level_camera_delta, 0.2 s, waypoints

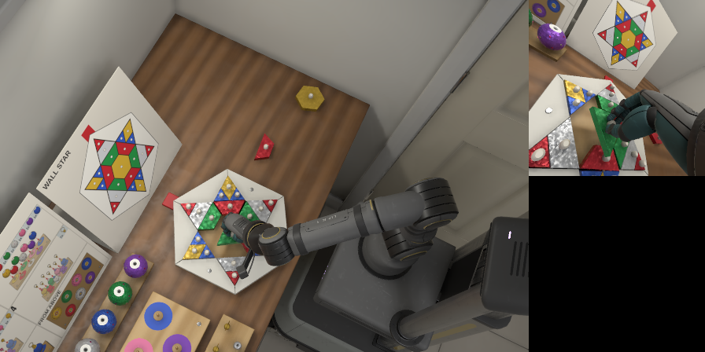R 77 1381 383, 0 100 0, -63 0 78, 4, tips 13 32 104, 20 48 105, 6 49 105. Base. Camera 1461, 10 93 36, 99 -11 0

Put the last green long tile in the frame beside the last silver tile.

R501503479499507500496t501510497i499496499m499495498 B500500500
